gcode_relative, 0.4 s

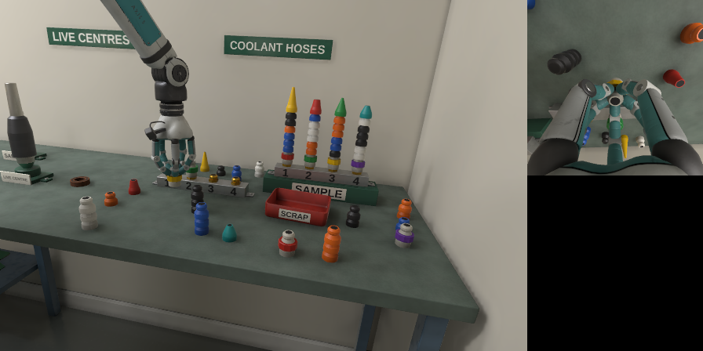R 570 292 951, 0 0 -100, -2 100 0, 17, tips 0 -17 147, 16 -6 146, 9 14 146, -10 13 146, -16 -5 145. Base. Camera 508 -546 1231, 34 88 -33, 94 -34 6

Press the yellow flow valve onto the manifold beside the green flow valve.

G91 G1 X79.6 Y30.2 Z24.6 A0.2 B0.1 C-2.5 S18.6
